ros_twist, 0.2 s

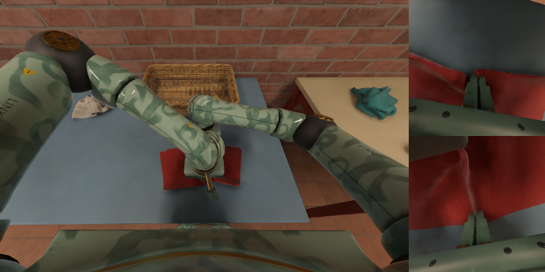R 437 2 15, -1 0 -100, -2 100 0, 2. L 309 1 15, -1 0 -100, -1 100 0, 2. Base. Head 0 56. Camera 164 0 497, 56 0 -83, 0 -100 0

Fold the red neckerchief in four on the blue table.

right_twist: {linear: {x: 0.022, y: 0.000, z: 0.076}, angular: {x: 0.00, y: 0.00, z: 0.00}}
right_gripper: {position: 0.002}
left_twist: {linear: {x: 0.023, y: 0.000, z: 0.076}, angular: {x: 0.00, y: 0.00, z: 0.00}}
left_gripper: {position: 0.003}
cmd_vel: {linear: {x: 0.000, y: 0.000}, angular: {z: 0.00}}
head: {pan: 0.00, tilt: 0.00}
